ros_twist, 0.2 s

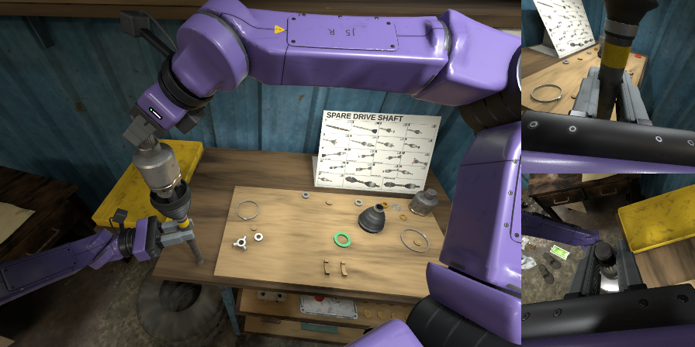R 496 21 493, 45 60 -66, 80 -60 0, 24. L 492 11 191, -16 -99 1, -99 16 0, 25. Base. Head -23 45. Camera 125 -32 713, 65 -28 -71, -40 -92 0

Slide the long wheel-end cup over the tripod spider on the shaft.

right_twist: {linear: {x: 0.000, y: 0.001, z: -0.021}, angular: {x: 0.00, y: 0.00, z: 0.00}}
right_gripper: {position: 0.014}
left_twist: {linear: {x: 0.000, y: 0.000, z: 0.000}, angular: {x: 0.00, y: 0.00, z: 0.00}}
left_gripper: {position: 0.015}
cmd_vel: {linear: {x: 0.000, y: 0.000}, angular: {z: 0.00}}
head: {pan: 0.00, tilt: 0.00}
